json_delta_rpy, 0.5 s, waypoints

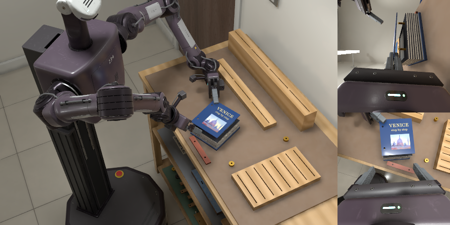R 384 102 153, 25 51 -83, 94 -31 9, 110. L 424 308 91, 46 -89 -2, 2 4 -100, 2. Base. Camera 874 -925 1498, -32 59 -74, 90 42 -6

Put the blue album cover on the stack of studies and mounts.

{"right": {"position": {"x": 0.1, "y": 0.2, "z": -0.1}}, "left": {"position": {"x": 0.4, "y": -0.9, "z": -11.8}, "rotation": {"roll": 0.1, "pitch": 0.5, "yaw": 0.0}, "grip": 0.00}, "base": {"forward": 0.1, "left": 0.0, "turn_left": 0.0}}
